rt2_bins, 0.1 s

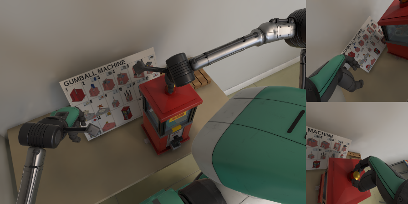R 412 -25 355, 0 0 -100, 80 -60 0, 20, tips 15 29 124, 24 65 125, 6 65 125, -10 42 56, -22 42 51. L 430 299 315, 1 0 -100, -90 43 -1, 39, tips 14 -20 124, 24 -74 126, 7 -74 126, -10 -40 66, -21 -39 59. Base. Camera 58 255 925, 48 -29 -83, -50 -86 1

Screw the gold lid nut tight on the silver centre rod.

0 128 128 128 128 128 90 240 128 127 129 128 128 128 128 129 129 128 129 127 128 128 128 128 128 128 128 128 128 153 128 128 128 128 128 128 128 128 128 128 128 128 128 128 128 128 128 128
